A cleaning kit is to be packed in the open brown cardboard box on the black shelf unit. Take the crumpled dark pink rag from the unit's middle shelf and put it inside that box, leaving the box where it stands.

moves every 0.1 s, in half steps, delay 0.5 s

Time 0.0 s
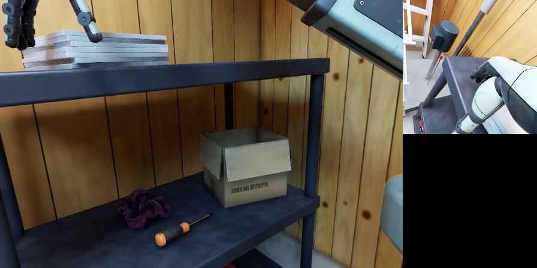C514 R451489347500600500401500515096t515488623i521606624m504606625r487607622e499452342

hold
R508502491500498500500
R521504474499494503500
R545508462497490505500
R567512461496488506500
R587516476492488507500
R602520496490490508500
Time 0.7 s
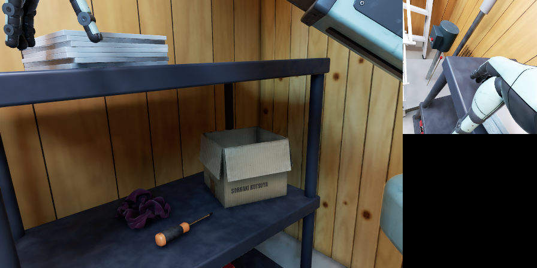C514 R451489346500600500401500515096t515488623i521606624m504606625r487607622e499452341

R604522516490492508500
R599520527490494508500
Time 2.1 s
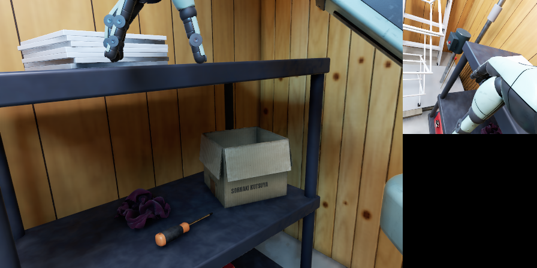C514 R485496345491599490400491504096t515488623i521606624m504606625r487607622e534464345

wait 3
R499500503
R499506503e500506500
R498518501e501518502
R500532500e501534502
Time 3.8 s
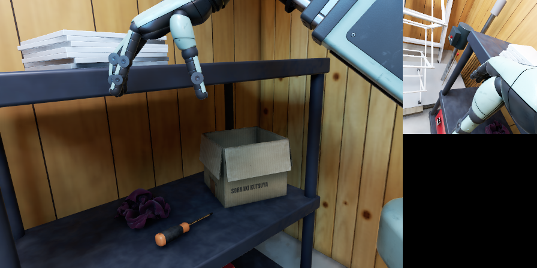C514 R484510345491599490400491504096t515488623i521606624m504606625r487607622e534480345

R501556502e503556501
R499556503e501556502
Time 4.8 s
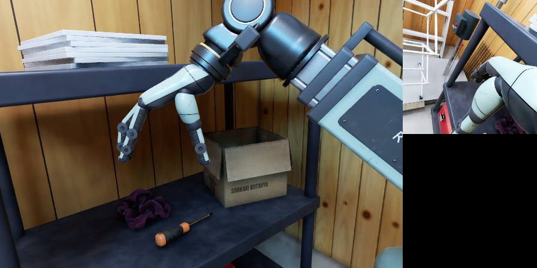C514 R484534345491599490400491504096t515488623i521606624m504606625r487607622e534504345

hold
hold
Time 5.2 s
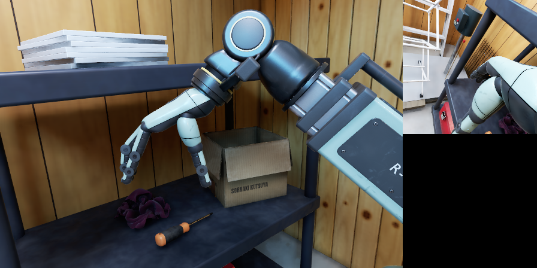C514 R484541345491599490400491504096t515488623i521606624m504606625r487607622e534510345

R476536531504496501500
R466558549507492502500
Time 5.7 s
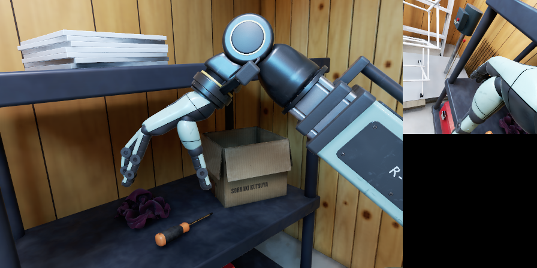C514 R484542345491599490400491504096t515488623i521606624m504606625r487607622e534511346

R467594580514490512500
R473590591513488513500
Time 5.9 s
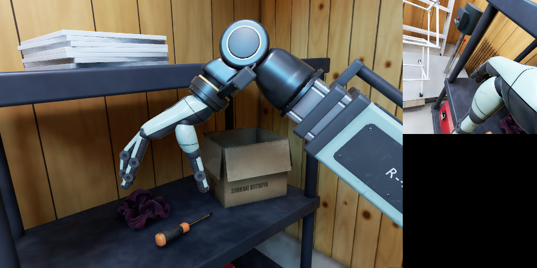C514 R482546348491599491400491502096t515488623i521606624m504606625r487607622e532514349

R476580600513486513500
R478570608510484511500
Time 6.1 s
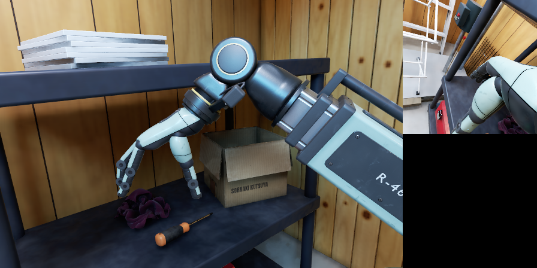C514 R479552354490599493401490499096t515488623i521606624m504606625r487607622e529520353

R477556617506482506500
R475544622505478503500
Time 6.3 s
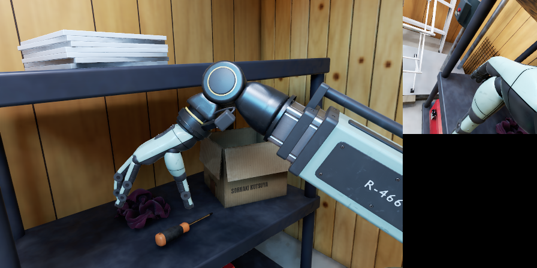C514 R475561360487599497401487495096t515488623i521606624m504606625r487607622e528527357

R470530628501476497500
R468520628501476496500
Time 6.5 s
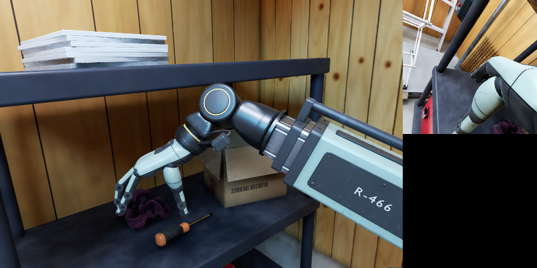C514 R473569368483599500402483491096t515488623i521606624m504606625r487607622e527533364

R466514629499476492500
R464512628501476491500
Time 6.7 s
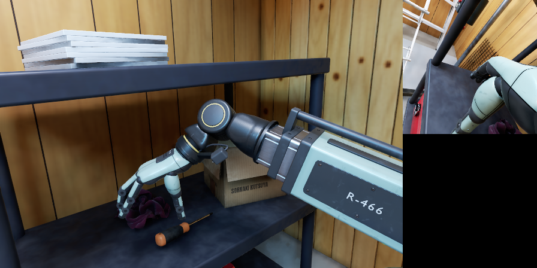C514 R471575378480598501403480485096t515488623i521606624m504606625r487607622e525538373

R464512628501474491500
R466512627501474491500
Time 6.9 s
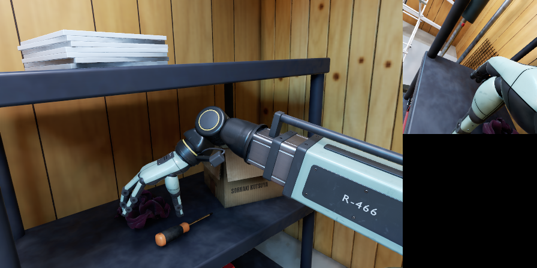C514 R468579389479598501405480478096t515488623i521606624m504606625r487607622e521540385

R468510620499476492500
R470510609500480494500
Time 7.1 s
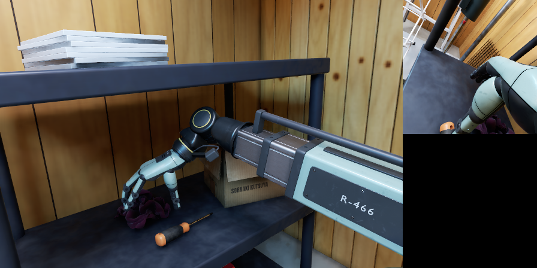C514 R466580400481598499406481471096t515488623i521606624m504606625r487607622e516540398

R476508588501484496500
R482506569501486496500
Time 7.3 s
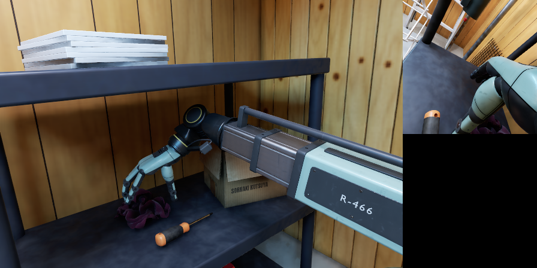C514 R462581411483599498408484464096t515488623i521606624m504606625r487607622e510540411

R488504542
hold
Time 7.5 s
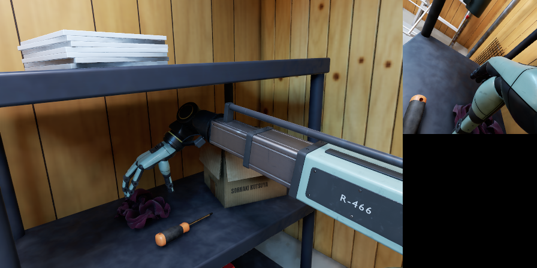C514 R460583423486599497411486456096t515488623i521606624m504606625r487607622e504540424

hold
hold
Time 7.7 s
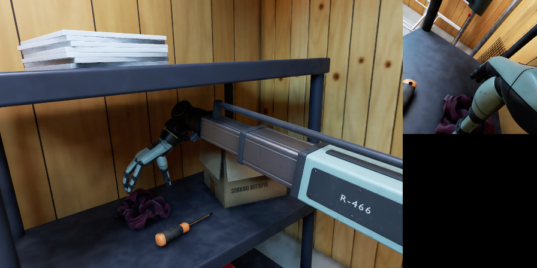C514 R457584432488599496414488451096t515488623i521606624m504606625r487607622e500540434

hold
hold
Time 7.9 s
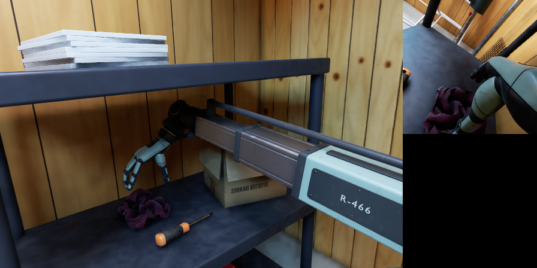C514 R456584438489599495416489447096t515488623i521606624m504606625r487607622e497540440

hold
R499498498
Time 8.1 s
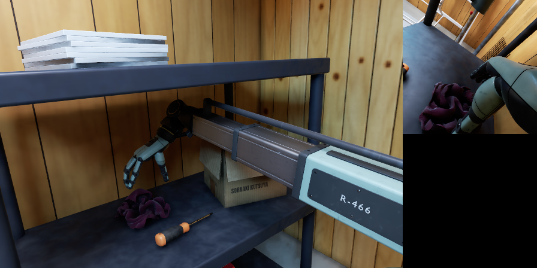C514 R455584439490599495416489446096t515488623i521606624m504606625r487607622e497540440

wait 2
Rt500499500i500502500
Rt500493497i500508496m500504498r500502499
Rt500485492i500518489m500513492r500509495
Rt501480488i500521485m500520487r500517489
Rt499483487i500517487m500519486r500518487
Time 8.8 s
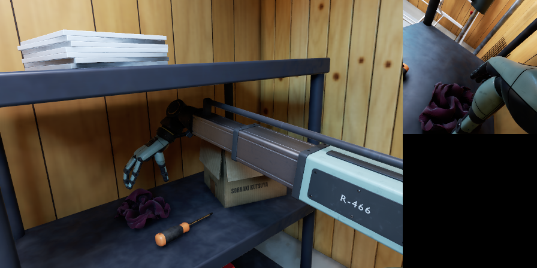C514 R455584439490599495416489447096t515488623i521606624m504606625r487607622e497540440

Rt499489490i500510491
Rt500495494i500504496m500506495r500509493
Rt500498497m500502498r500505496
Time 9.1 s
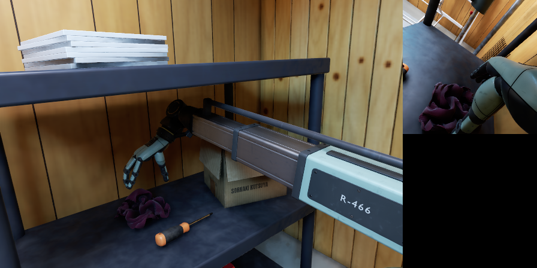C514 R455584439490599495416489447096t515485622i521608623m504608624r487608621e497540440

hold
R492504496501498497500
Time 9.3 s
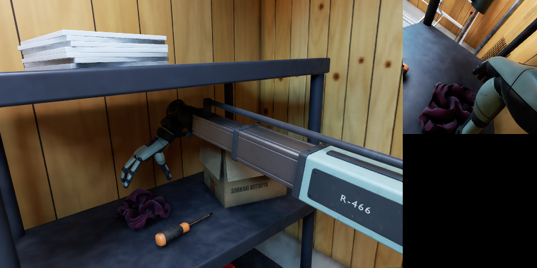C514 R455584439490599495416489447096t516471614i521623613m504622616r487619614e497540440

R481512487504494492500
R470530480506490487500
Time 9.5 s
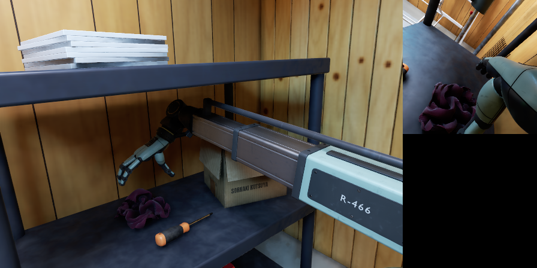C514 R455584439490599495416489447096t515465608i521629608m504629610r487627608e497540440

R467552477508488485500
R470572480506490487500
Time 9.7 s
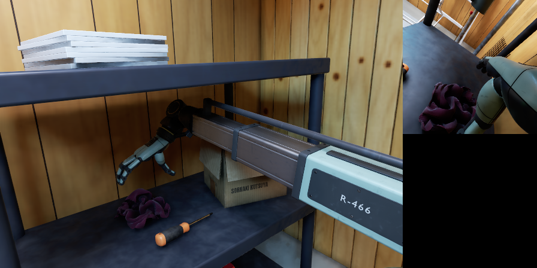C514 R455584439490599495416489447096t515464606i521630607m504630609r487630605e497540440

R481584487504494492500
R489582493503496497500
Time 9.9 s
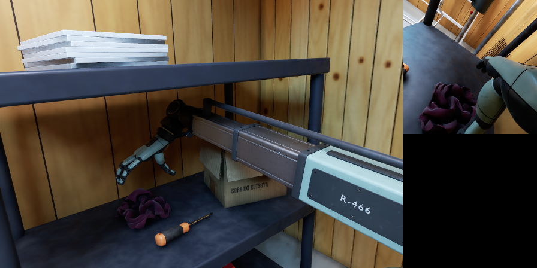C514 R455585439491599496416490446096t515464606i521630607m504630608r487631605e495540439

R495574497
R497562499
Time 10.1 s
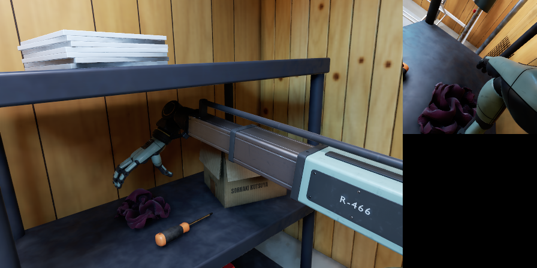C514 R452587437495600497418494443096t515464606i521630607m504630608r487631605e490542437

R500550500500500500500
R500546500
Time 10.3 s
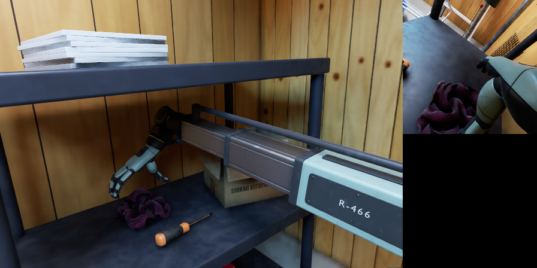C514 R450592436498600499419498441096t515464606i521630607m504630608r487631605e488545437

R500542500
Rt502501501
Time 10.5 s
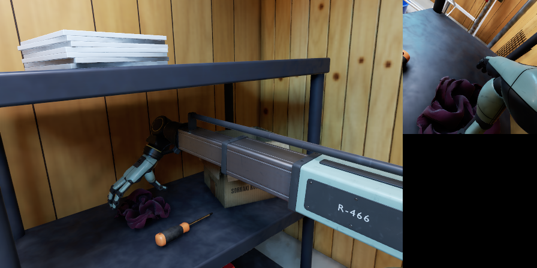C514 R449602435500600500420500440096t515464606i521630607m504630608r487631605e486554436

hold
R501528502
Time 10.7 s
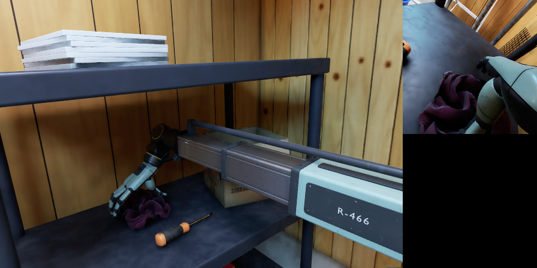C514 R449605435501600501420501440096t514463606i521630607m504630608r487631605e485555435

Rt503501501
Rt500502502i501497503m500498503r499498503
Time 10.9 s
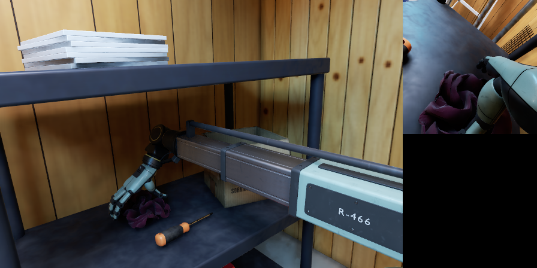C514 R449606435503600503420504440096t514463605i521630607m504630608r487631605e484556434

Rt488506506i501494506m500495507r499495507
Ri501491507m500490507r499485508
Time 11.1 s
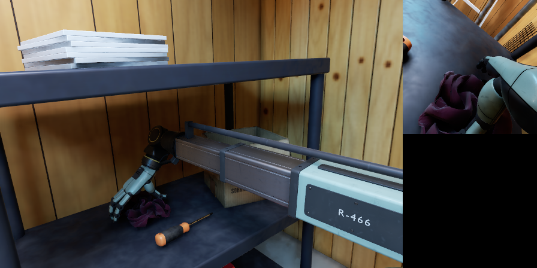C514 R449607435504600504420506440096t514463606i521630607m504630608r487631605e484556434

Rt487506505i501484508m499486506r499483508
Rt487506502i502485507m498488506r497483507
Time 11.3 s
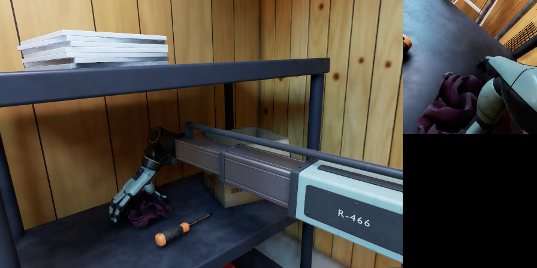C514 R449608435504600504420505440096t514463606i521630607m504630608r487631605e484557435

Rt489506502i504493505m497493506r495486506
Rt491511505i503493505m498493506r496487505
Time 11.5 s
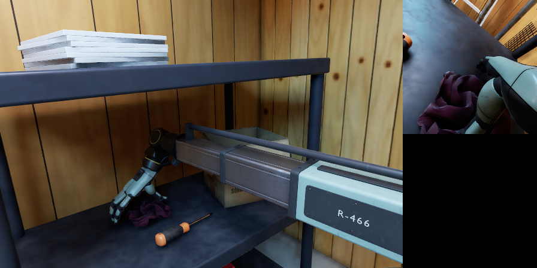C514 R449609435503600503420504440096t515464606i522628609m504629610r487630606e484557435

Rt494520508i502493504m499491505r499486504
Rt498523509i500490505m500490505r501487503
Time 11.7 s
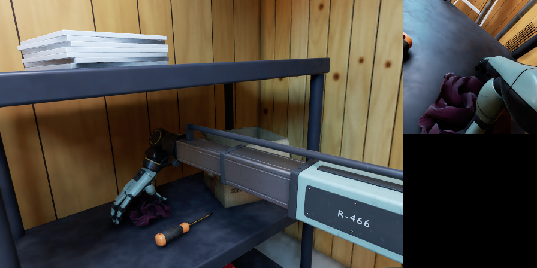C514 R449609435503600503420504440096t509466610i522622613m504623615r486621612e485558434

Rt501528509i499489504m500489505r501487503
Rt503539509i499488503m500488504r501487502
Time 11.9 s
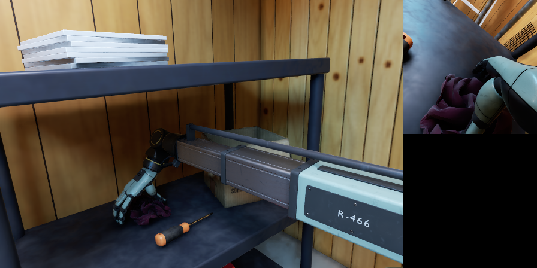C514 R450609434502600503420504440096t506469612i523612618m502615618r484611616e485558434

Rt502533508i498486503m500487504
Ri499487502m500487503r502485502
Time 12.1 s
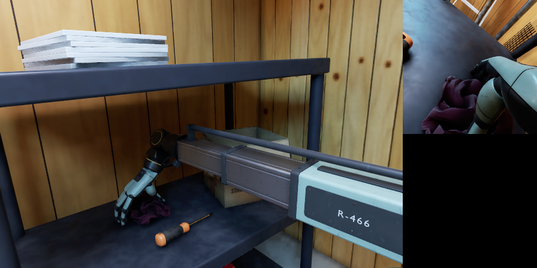C514 R450609435502600503420503440096t502473614i526610621m501614622r482603620e485558435

Ri499489502m500487503
Rt502513503i498495501m501495501r504492501
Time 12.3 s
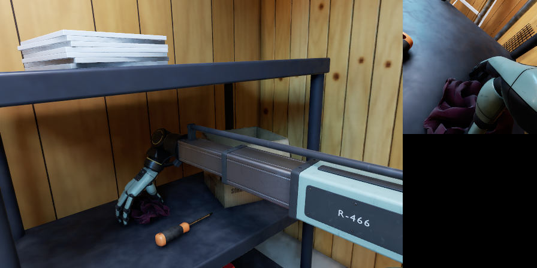C514 R449609435501600502420502440096t500480617i526604624m501610623r482597621e486558435

Rt511494499i496504499m503496499r507501500
Rt510509503i497499500m503498500r506500500
